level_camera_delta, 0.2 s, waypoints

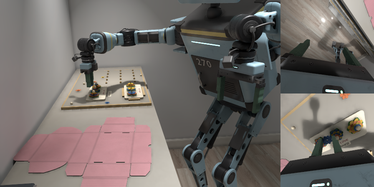R -278 405 1327, 0 100 0, 21 0 98, 31. L 274 277 698, 0 100 0, -55 0 83, 110. Base. Camera 491, -1 33 94, 100 2 0

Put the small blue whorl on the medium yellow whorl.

R550497513500508499496 L500500500 B500500500
